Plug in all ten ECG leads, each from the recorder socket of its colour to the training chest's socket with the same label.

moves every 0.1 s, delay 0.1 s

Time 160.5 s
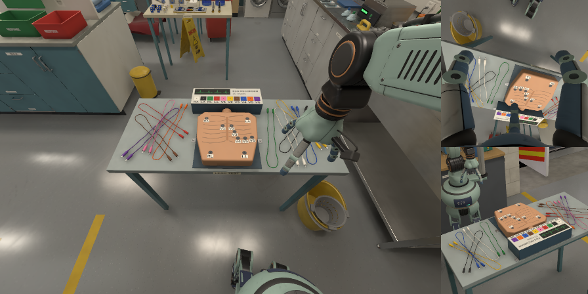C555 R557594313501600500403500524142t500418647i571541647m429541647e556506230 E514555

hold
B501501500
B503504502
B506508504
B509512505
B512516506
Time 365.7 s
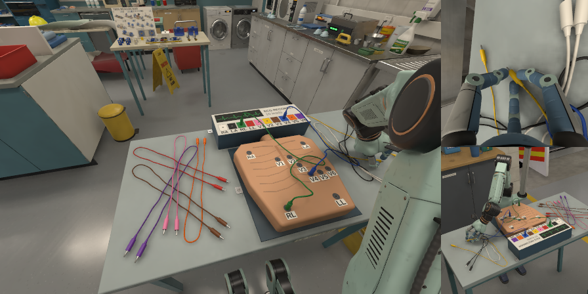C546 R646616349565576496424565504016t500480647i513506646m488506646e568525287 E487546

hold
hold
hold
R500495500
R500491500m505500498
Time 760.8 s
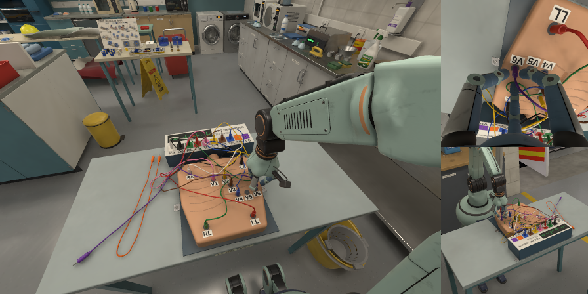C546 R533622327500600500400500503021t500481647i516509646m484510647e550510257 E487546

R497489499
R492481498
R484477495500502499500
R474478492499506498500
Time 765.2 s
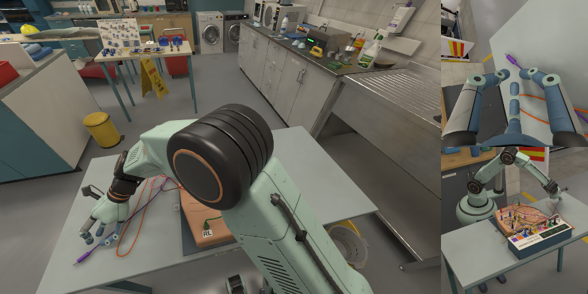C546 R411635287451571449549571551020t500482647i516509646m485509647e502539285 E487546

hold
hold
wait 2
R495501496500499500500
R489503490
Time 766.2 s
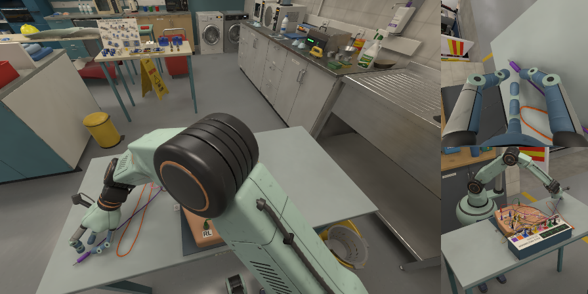C546 R405638282453571448548570552020t500482647i516509646m485509647e498542283 E487546

R493512493
R496510497500500501500
R499506499
hold
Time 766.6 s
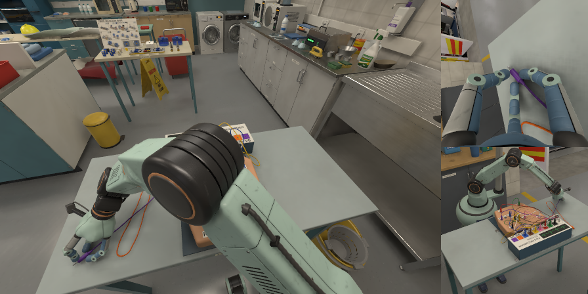C546 R401642278452571448548570553019t500482647i516509646m485508647e494545283 E487546

Ri500501501
Ri500502501m499503500
Ri494498500m506498500
Ri491497497m511496496
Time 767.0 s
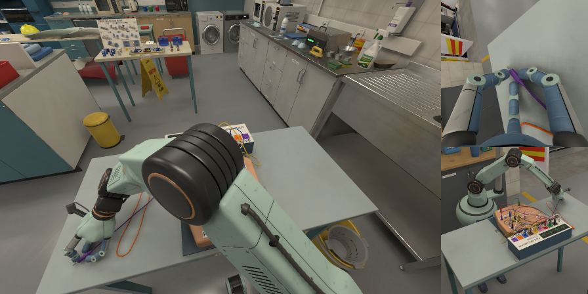C546 R401642279452571448547571553018t500482647i515507646m485507646e494545283 E487546

Rm510497496
Ri495500498m506499497
Ri495501499m505500498
Rm505501498
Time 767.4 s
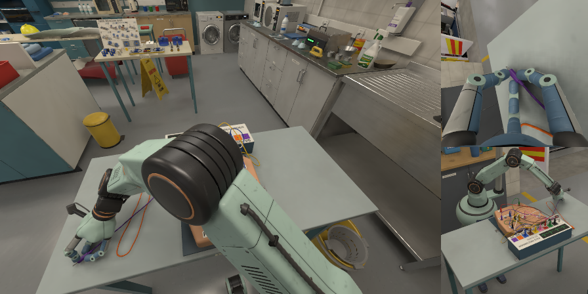C546 R402643278452571448547571553013t500482646i512505645m489505645e494545283 E487546

hold
hold
hold
hold
R500495500
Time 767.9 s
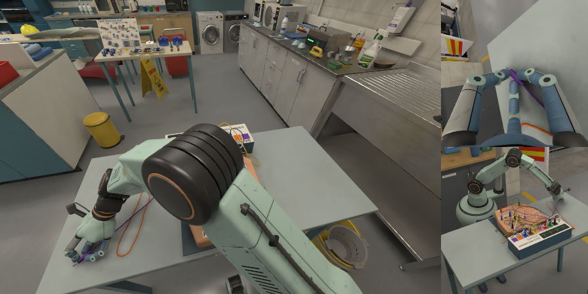C546 R402643278452571448547571553013t500482646i512506646m489505646e494545283 E487546

R500491500
R500493500
Ri495499498
hold
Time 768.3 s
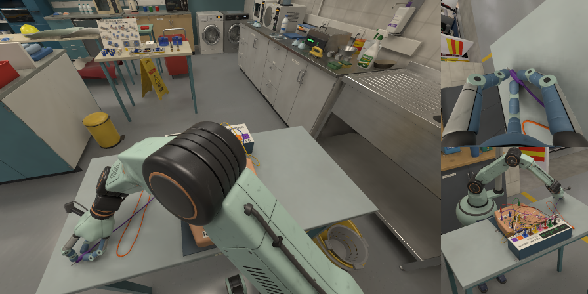C546 R402640278452571448547571553014t500482646i512507646m489506646e495544282 E487546

hold
Ri483491491m517491491
Ri482490490m518491490
Ri483492491m517493491
Ri484498493m515498493
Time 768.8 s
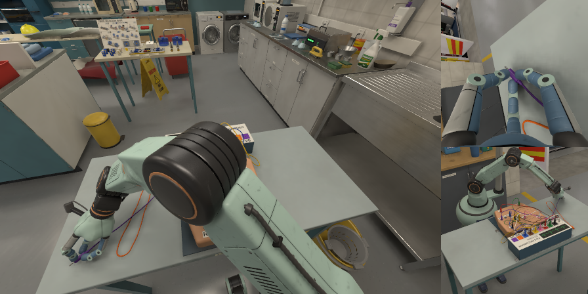C546 R402640278452571448547571553010t500482646i511502645m490501645e495544282 E487546

Ri484500493m515500494
hold
hold
hold
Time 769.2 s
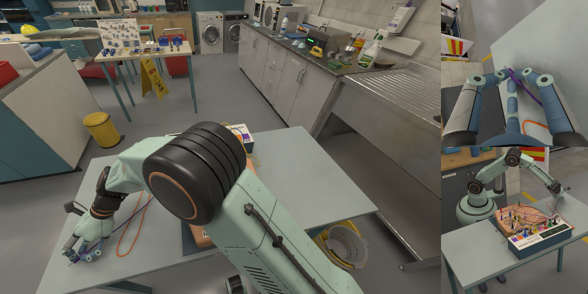C546 R402640278452571448547571553010t500482646i511502646m489501645e495544282 E487546

hold
R500493500
R501486501500499499500
R502480503502495498500
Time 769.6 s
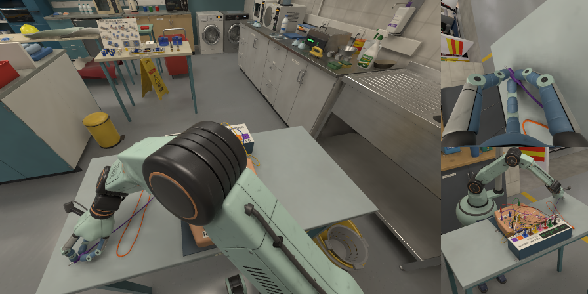C546 R402639278452571448547571553010t500482646i511502646m489501646e495543282 E487546

R503476505504491497500
R506473509506488496500
R510472513507486495500
R513473517508485495500
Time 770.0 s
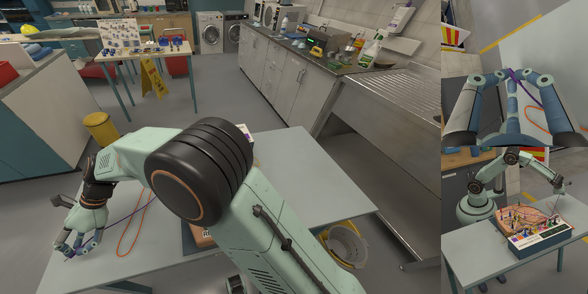C546 R404629281461576447544565562010t500482646i511502646m489501646e497541281 E487546

R515475519508485495500
R516478521508484496500
R517480522507484497500
R518482522507485497500
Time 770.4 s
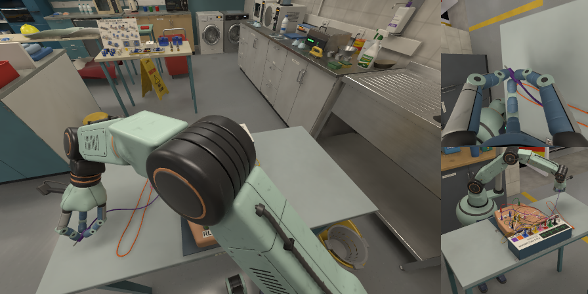C546 R410619289479584450532554578010t500482646i511502646m489501646e497541281 E487546

R519484522507485497500
R520486523507485498500
R520487524507485499500
R521488524507485499500
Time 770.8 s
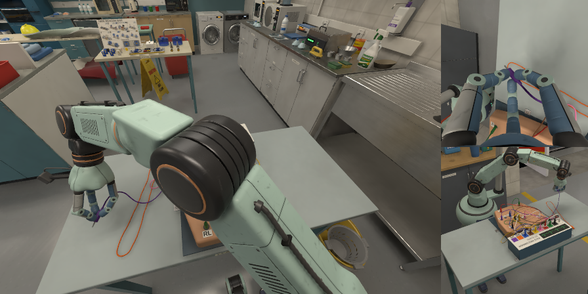C546 R419612299492590456515544588010t500482646i511502646m489501646e498541283 E487546

R522489523506485499500
R522490523505485500500
R523491524505484500500
R523492524505485500500
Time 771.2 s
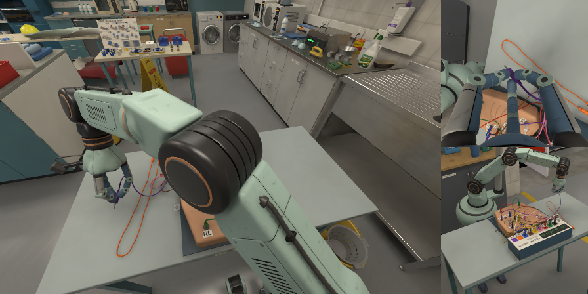C546 R429607310501593464494536593010t500482646i511502646m489501646e500541285 E487546

R524493523504485500500
R525493523503485500500
R525493523503485501500
R525494523502485501500
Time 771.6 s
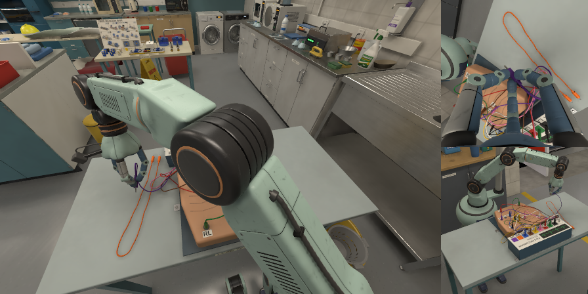C546 R440603320508595471473531591010t500482646i511502646m489501646e503539287 E487546

R526495522501485500500
R525496522501485499500
R526496522500485499500
R527496522499485499500
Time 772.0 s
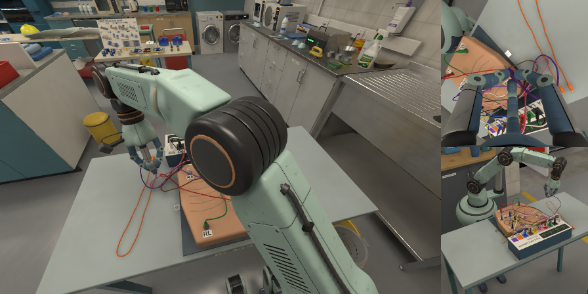C546 R451601330514596475453529583010t500482646i511502646m489501646e507538289 E487546

R527497522499485499500
R527497521498485499500
R527498520498485498500
R527499519498485497500
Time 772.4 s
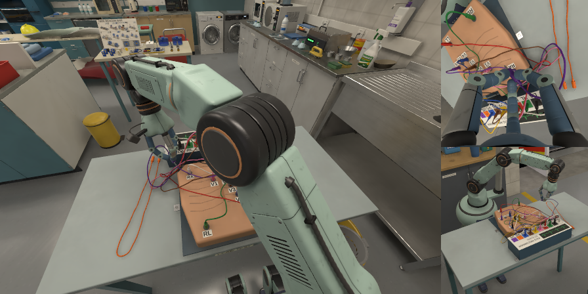C546 R463599340520595477435531570010t500482646i511502646m489501646e511538292 E487546

R528499519498485496500
R528499519497485495500
R528499519497485495500
R529500518497485494500
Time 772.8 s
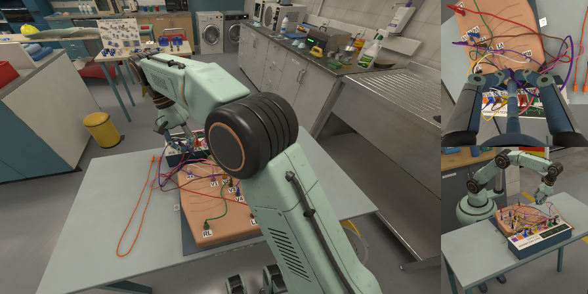C546 R475599349530593479423537552010t500482646i511502646m489501646e513540296 E487546

R529501517498485494500
R529501516498485493500
R530501516497485492500
R529502516497485492500
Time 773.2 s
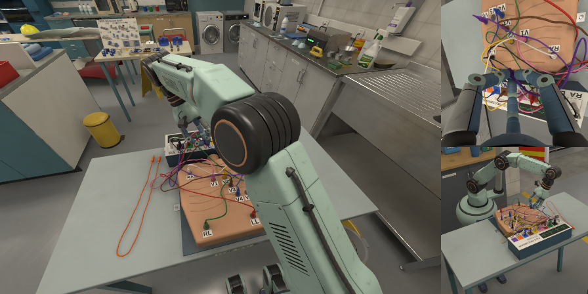C546 R489599356543589483417546532010t500482646i511502646m489501646e515541298 E487546

R530502516498485491500
R530502515499485490500
R530503514500485490500
R530504514500485490500
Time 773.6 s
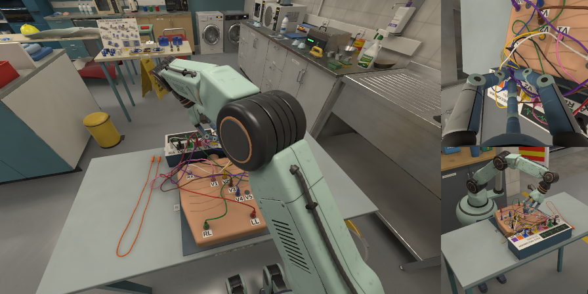C546 R502599363557582491419558512010t500482646i511502646m489501646e517540299 E487546

R531504513500485490500
R531504512501485489500
R530505512501485489500
R531506512502485489500
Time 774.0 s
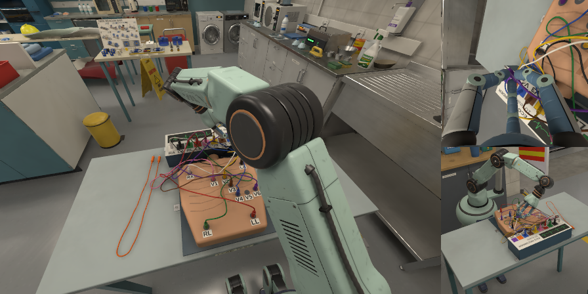C546 R516601370569572505428569494010t500482646i511502646m489501646e520536297 E487546

R531506512503486490500
R531506512503488491500
R530506511502490493500
R530507512
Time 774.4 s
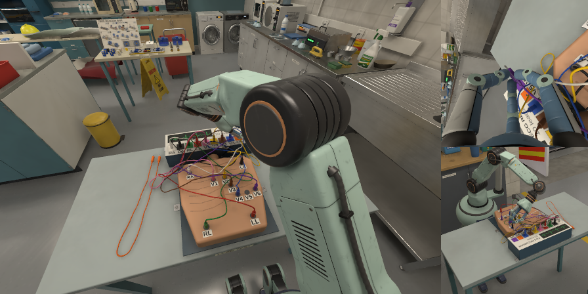C546 R530603376577560523442580483010t500482646i511502646m489501646e525532294 E487546

R531508513
R529508512
R525508511
R520507510
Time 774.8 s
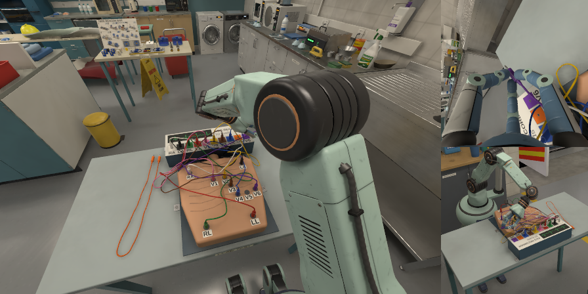C546 R543606381577558526445582481010t500482646i511502646m489501646e530531295 E487546

R516506508
R512504506
R508503504
R504502502
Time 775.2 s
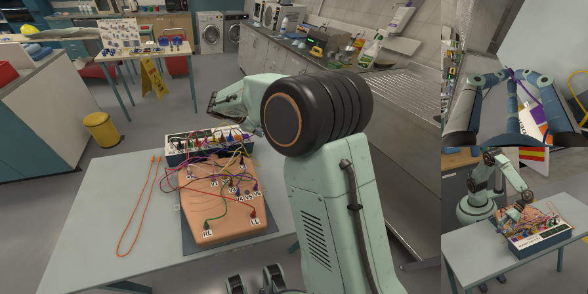C546 R550609385577558526445582481010t500482646i511502646m489501646e532532298 E487546

hold
R500500500
hold
R500499500
R499495500
R499492500500500502500
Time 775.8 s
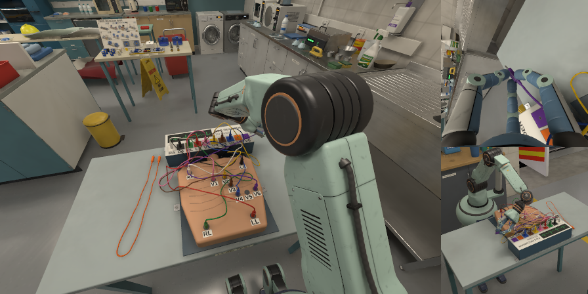C546 R551609385577558527445582481010t500482646i511502646m489501646e532533298 E487546

R499493501498500506500
R500495501496501510500
R500496501495502514500
R500497501495502517500
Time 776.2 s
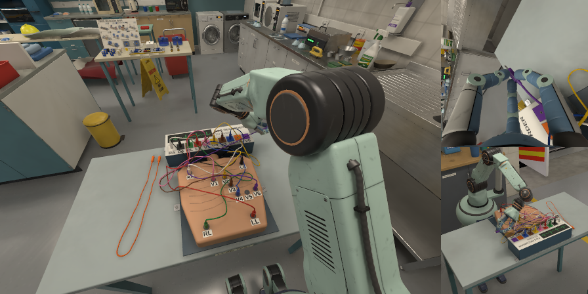C546 R551607385572565524439576479010t500482646i511502646m489501646e534531296 E487546

R500497501495502518500
R500496501495502518500
R500497501495502518500
R500498500495503518500
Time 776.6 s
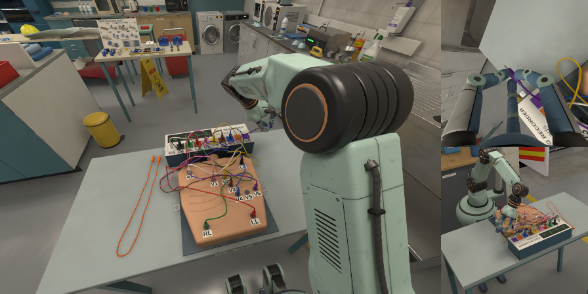C546 R550606386554582517421557476010t500482646i511502646m489501646e539529295 E487546

R500498500495503517500
R500497501495502518500
R500498501496502518500
R500499501496502518500
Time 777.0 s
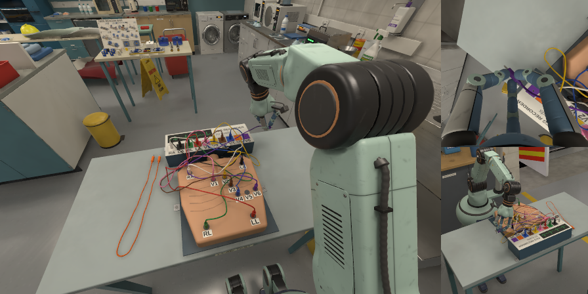C546 R549605385531595508408532476010t500482646i511502646m489501646e544529296 E487546

R500499501496502518500
R500499501496502518500
R500499501496502518500
R500499501497502519500
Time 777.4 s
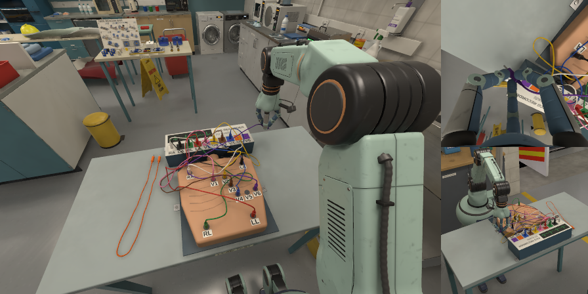C546 R548605385505600502403505477010t500482646i511502646m489501646e549530298 E487546

R500500500497502518500
R500501500497503518500
R500501501497503518500
R500501501497502519500
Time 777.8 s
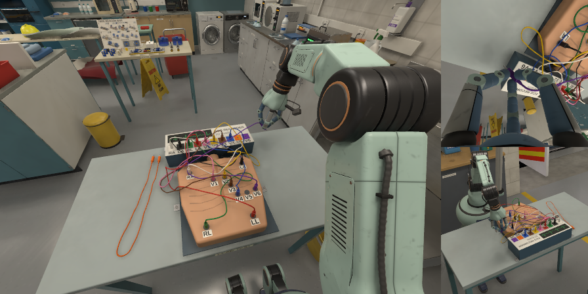C546 R547605385478598498404478481010t500482646i511502646m489501646e555532301 E487546

R500501501497502519500
R500501500498503518500
R500501500498503518500
R500501500498502518500
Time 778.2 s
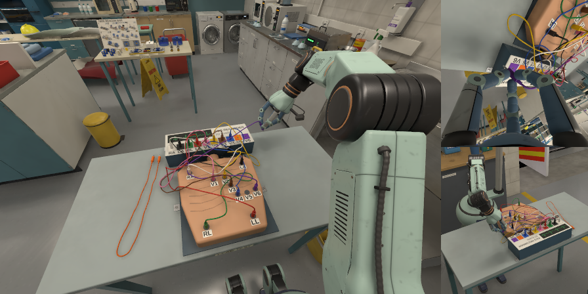C546 R546605386452588495414452486010t500482646i511502646m489501646e561536305 E487546

R500502501498502516500
R500501500499502514500
R499501500499501511500
R497501500499501507500
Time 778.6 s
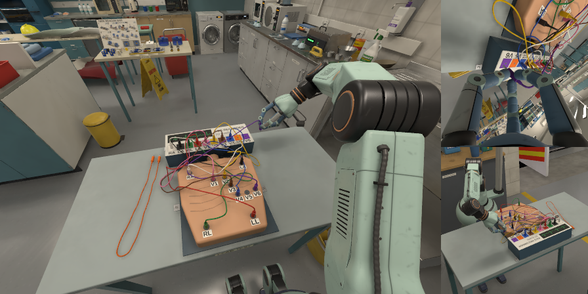C546 R545605386432573495427432490010t500482646i511502646m489501646e566539307 E487546

R496503501500501504500
R496503500
hold
R499500500
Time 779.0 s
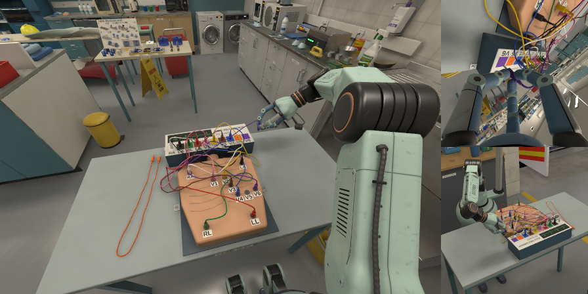C546 R544606386427568495432427491010t500482646i511502646m489501646e567540308 E487546

hold
hold
hold
R497506501499500501500
R494512503499500502500
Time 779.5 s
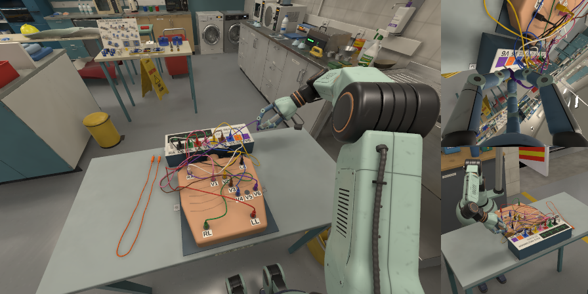C546 R543606386427568495432427491010t500482646i511502646m489501646e566540308 E487546

R491516505499499503500
R487516507499499503500
R486513507499500502500
R488508506
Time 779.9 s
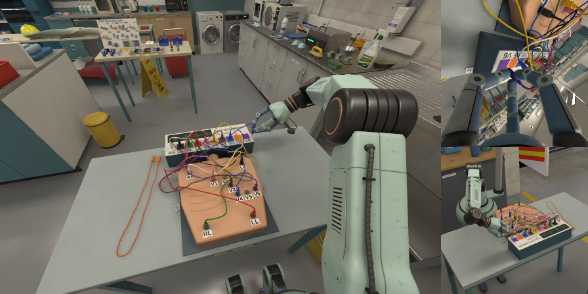C546 R539613388425565493435424491010t500482646i511502646m489501646e566544312 E487546

R491503504
R494500503
R497499502
hold
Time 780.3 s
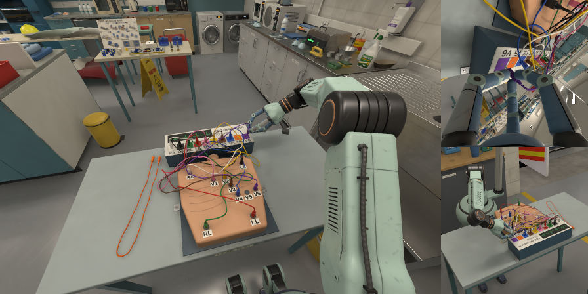C546 R535614390424565493435424492010t500482646i511502646m489501646e565546314 E487546

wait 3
R500502500501500499500
R499503500
R499503501501500499500
R499503501
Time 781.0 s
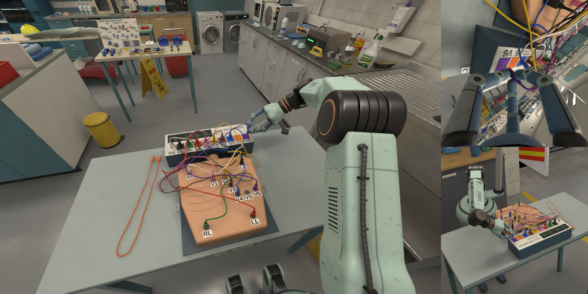C546 R535615390425566494435425491010t500482646i511502646m489501646e564546313 E487546

R498503501
R497503501
R497502502
R497502502
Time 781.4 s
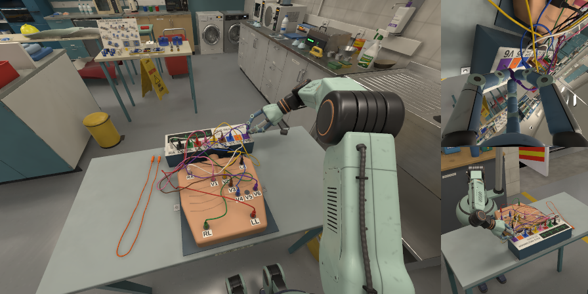C546 R534616391425566494434425491010t500482646i511502646m489501646e564546314 E487546

R498502501
R498503501
R499503500
R500504500
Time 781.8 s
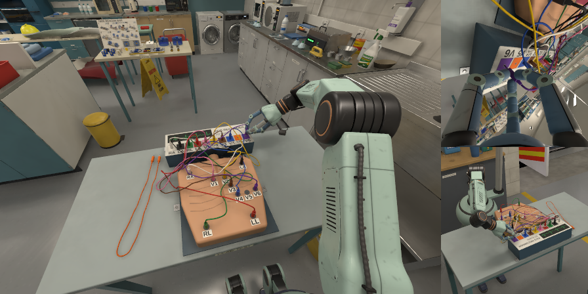C546 R533617391425566494434425490010t500482646i511502646m489501646e563547314 E487546

R501504500
R501505500
R501506500
R500506500
